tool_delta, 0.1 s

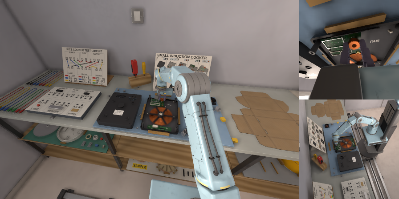R 78 547 620, 0 100 0, 99 0 -15, 23. Base. Camera 597, 0 67 74, 100 0 0

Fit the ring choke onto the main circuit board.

R500500505500500500490
